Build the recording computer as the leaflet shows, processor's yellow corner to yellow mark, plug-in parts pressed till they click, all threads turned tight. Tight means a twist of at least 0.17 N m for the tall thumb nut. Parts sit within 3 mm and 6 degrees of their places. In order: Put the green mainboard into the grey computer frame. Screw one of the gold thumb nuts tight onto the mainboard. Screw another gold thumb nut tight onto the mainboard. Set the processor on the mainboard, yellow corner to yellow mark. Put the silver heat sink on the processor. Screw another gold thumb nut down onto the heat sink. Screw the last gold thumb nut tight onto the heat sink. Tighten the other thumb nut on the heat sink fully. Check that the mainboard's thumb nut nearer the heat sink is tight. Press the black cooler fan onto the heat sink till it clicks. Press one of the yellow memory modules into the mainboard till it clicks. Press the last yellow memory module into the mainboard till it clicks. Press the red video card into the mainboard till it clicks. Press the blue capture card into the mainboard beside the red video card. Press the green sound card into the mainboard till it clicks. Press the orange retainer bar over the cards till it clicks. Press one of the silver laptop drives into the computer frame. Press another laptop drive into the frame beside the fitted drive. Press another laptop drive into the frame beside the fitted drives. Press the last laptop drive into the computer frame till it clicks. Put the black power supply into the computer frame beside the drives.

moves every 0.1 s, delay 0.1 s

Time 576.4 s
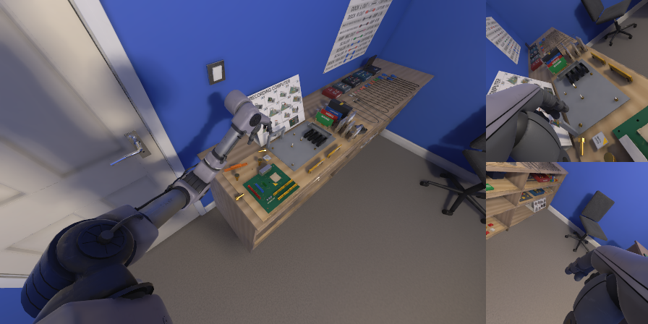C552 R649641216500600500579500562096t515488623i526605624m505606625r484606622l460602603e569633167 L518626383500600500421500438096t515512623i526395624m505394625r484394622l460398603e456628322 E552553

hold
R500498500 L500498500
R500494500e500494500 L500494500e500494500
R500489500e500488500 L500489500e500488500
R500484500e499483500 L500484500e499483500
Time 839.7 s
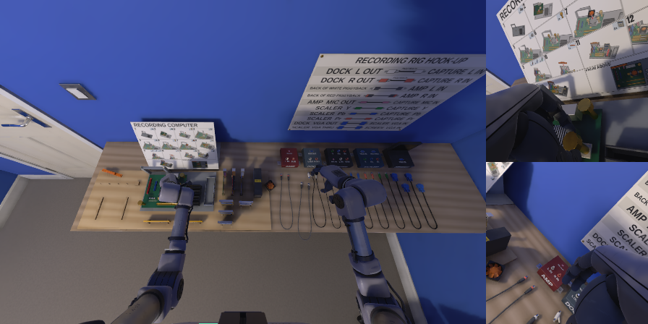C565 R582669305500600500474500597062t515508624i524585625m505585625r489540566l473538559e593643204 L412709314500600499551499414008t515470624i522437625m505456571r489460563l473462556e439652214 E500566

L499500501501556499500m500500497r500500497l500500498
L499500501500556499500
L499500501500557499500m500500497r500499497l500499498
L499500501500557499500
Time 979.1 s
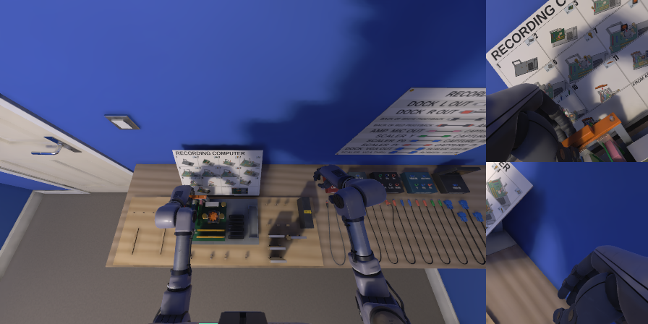C566 R584673304500600500473500596012t515533625i522561625m505560625r489541566l473538559e596648204 L438703293501600505504505400013t514467625i522439626m505438625r488457556l472460551e452654188 E500566

Lt501503500i500497499m500497500r500501506l501502506
L500499500m500501500r500501506l500502505
L500491500m500502500r500501505l500501504
L500481500i500501500r500501504
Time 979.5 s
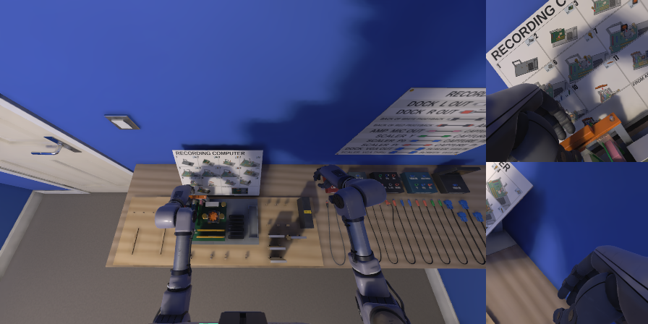C566 R584673304500600500473500596012t515533625i522561625m505560625r489541566l473538559e596648204 L438703293501600505504505400022t515471625i522434625m505434625r489459562l473462557e452654188 E500566

L498470500
L494462500l500500501
L487457501499500500500
L481459501498500500500
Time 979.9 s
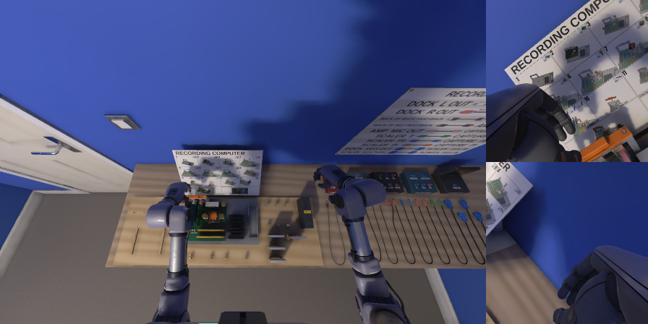C566 R584673304500600500473500596012t515533625i522561625m505560625r489541566l473538559e596647204 L436689293501600505504505400021t515471625i522435625m505436625r489460566l473463559e452655188 E500566

L473461501497500501500
L467464500497500501500
L468474500
L474484500498500500500
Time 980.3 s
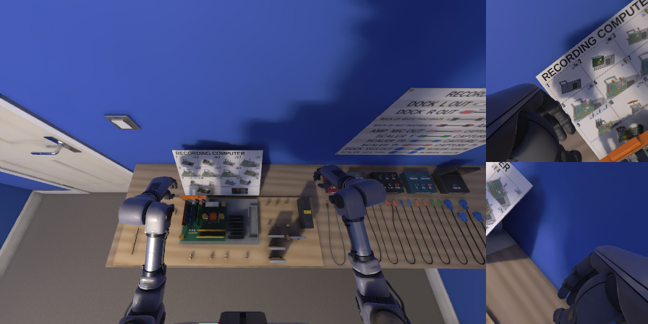C566 R584673304500600500473500596012t515533625i522561625m505560625r489541566l473538559e597647204 L425673293500600502504502400021t515471625i522435625m505436625r489460566l473463559e433654192 E500566

L486498500
L494507500
L499508499
hold
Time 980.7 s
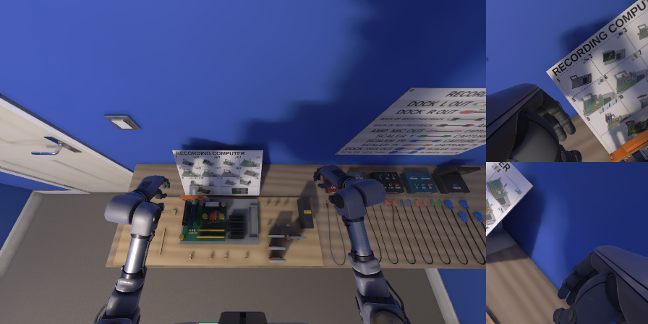C566 R584673304500600500473500596012t515533625i522561625m505560625r489541566l473538559e597647204 L419672293500600500504500400021t515471625i522435625m505436625r489460566l473463559e417650192 E500566

L500500501
hold
hold
B497503500
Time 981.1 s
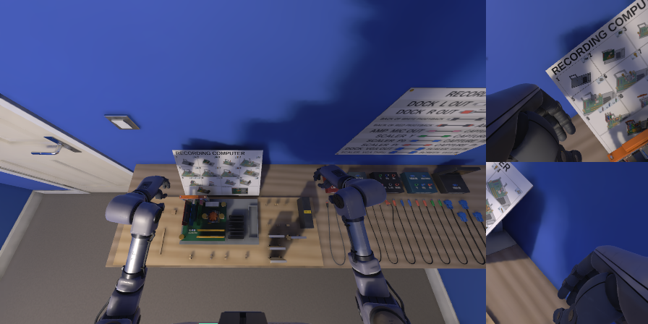C566 R584673304500600500473500596012t515533625i522561625m505560625r489541566l473538559e596648204 L419673293500600500504500400021t515471625i522435625m505436625r489460566l473463559e417650192 E500566

B491509500
B484516500
B477522500
B471528500
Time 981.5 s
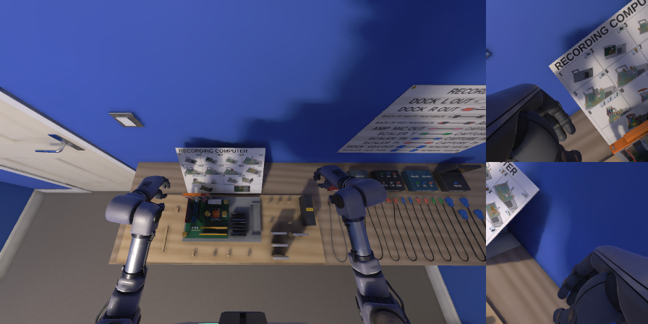C566 R582670304500600500473500596012t515533625i522561625m505560625r489541566l473538559e595645204 L417671293500600500504500400021t515471625i522435625m505436625r489460566l473463559e415648191 E500566

B466533500
B462538500
B458542500
B454545499
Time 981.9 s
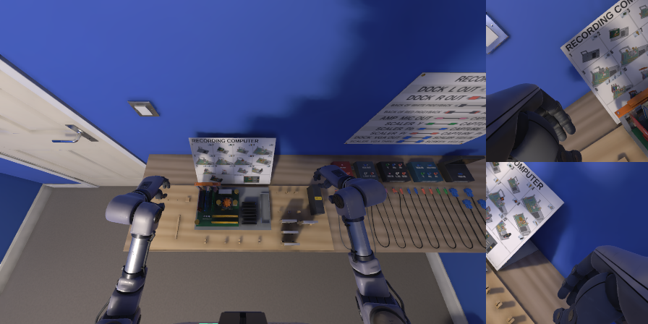C566 R582669301500600500474500596012t515533625i522561625m505560625r489541566l473538559e596644203 L417669291500600500503500400021t515471625i522435625m505436625r489460566l473463559e417646191 E500566

B451548499
B449550500
B449551500
L500500500 B448551500
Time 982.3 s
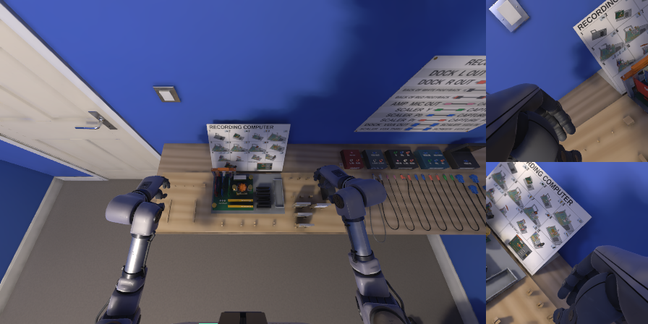C565 R580670305500600500474500596012t515533625i522561625m505560625r489541566l473538559e594644207 L415670295500600500503500400021t515471625i522435625m505436625r489460566l473463559e415647196 E500566

B450549500
B452546500
B455544499
B457542499
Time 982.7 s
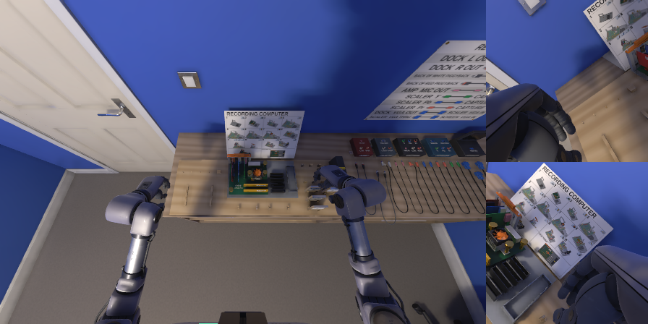C566 R580668300500600500474500597012t515533625i522561625m505560625r489541566l473538559e593643202 L415668290500600500503500400021t515471625i522435625m505436625r489460566l473463559e414645191 E500566

B462538500
B467533500
B473527500
B478521500
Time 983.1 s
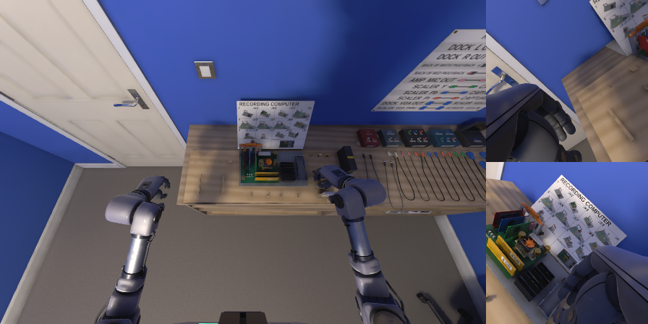C565 R582669302500600500474500597012t515533625i522561625m505560625r489541566l473538559e595644203 L416669292500600500503500400021t515471625i522435625m505436625r489460566l473463559e415646192 E500566

B484515500
B491509500
hold
hold
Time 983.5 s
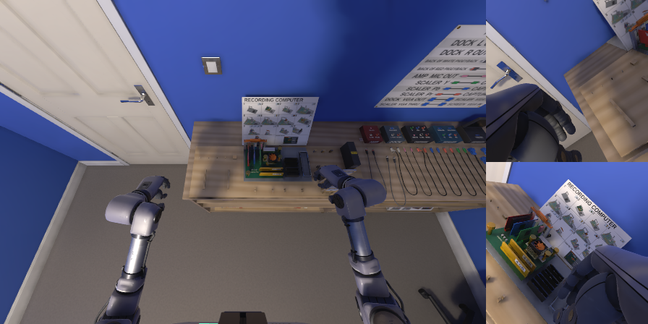C566 R585672306500600500474500596012t515533625i522561625m505560625r489541566l473538559e597647206 L420672296500600500503500400021t515471625i522435625m505436625r489460566l473463559e417649194 E500566

hold
hold
hold
hold
R509506501500502500500t500498500i500502500m500503500
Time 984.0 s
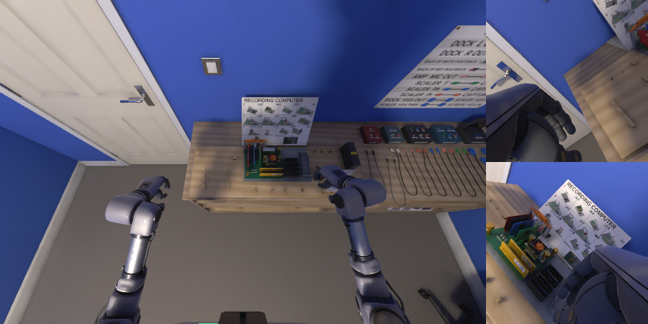C566 R585672306500600500474500596012t515533625i522561625m505560625r489541566l473538559e597647206 L420672296500600500503500400021t515471625i522435625m505436625r489460566l473463559e417649194 E500566

R519513501501504500500t500496500i500504500m500504500
R532521502501506500500
R541527502501508500500
R547530503502510500500
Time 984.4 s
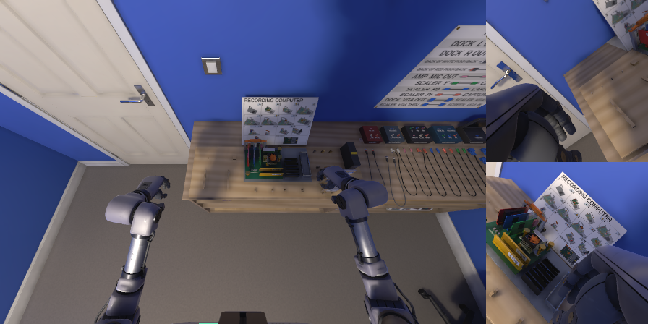C566 R592677307500600500478500598019t515530625i522564625m505564625r489541566l473538559e602644204 L420672296500600500503500400021t515471625i522435625m505436625r489460566l473463559e417649194 E500566

R547531503502510500500
R546531503502509500500
R542527503502508500500
R532520502502507500500
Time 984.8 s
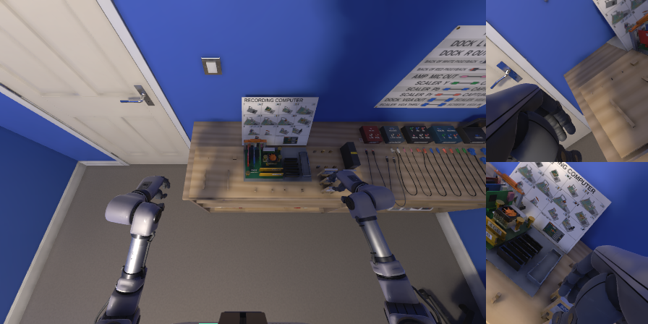C566 R612690308500600502492498600020t515529625i522564625m505564625r489541566l473538559e611638202 L420672296500600500503500400021t515471625i522435625m505436625r489460566l473463559e417649194 E500566

R521514502501505500500
R510507501
R503503501500501499500
R500500500
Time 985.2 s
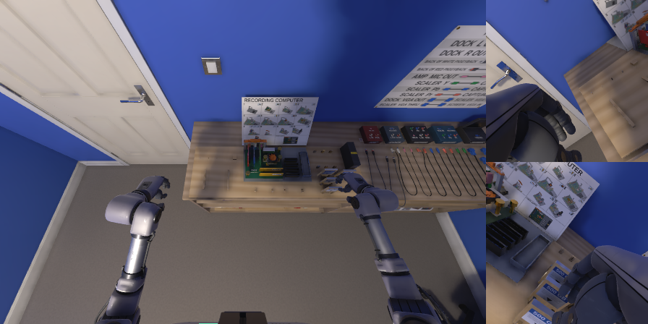C566 R622696309499600503499497600020t515529625i522564625m505564625r489541566l473538559e612637204 L420672296500600500503500400021t515471625i522435625m505436625r489460566l473463559e417649194 E500566

hold
R500501500
R500508500
R500515500
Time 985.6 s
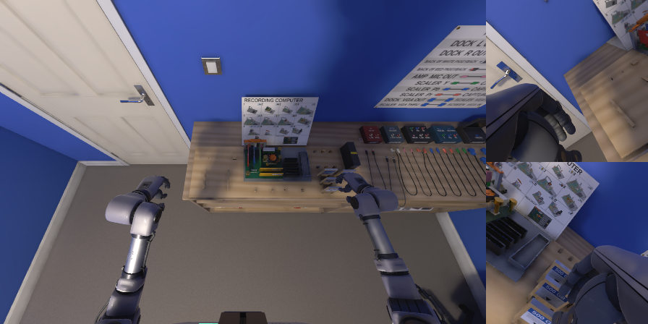C566 R622697309500600503499497600020t515529625i522564625m505564625r489541566l473538559e611637204 L420672296500600500503500400021t515471625i522435625m505436625r489460566l473463559e417649194 E500566

R500518500501501500500
R500517500
R499516500
R500513500
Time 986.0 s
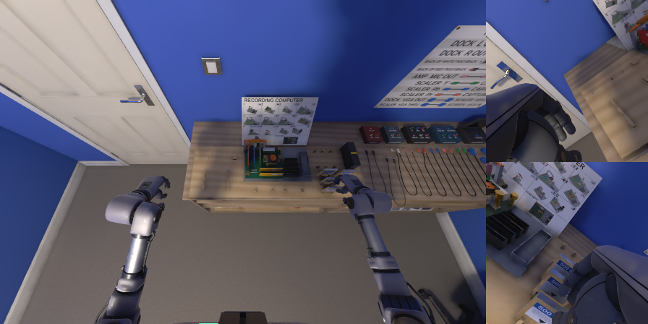C566 R622704309500600504500496600020t515529625i522564625m505564625r489541566l473538559e607640205 L420672296500600500503500400021t515471625i522435625m505436625r489460566l473463559e417649194 E500566

R500508500
hold
hold
Rt500504500i500499500m500498500
Rt500507500i500495500m500495500
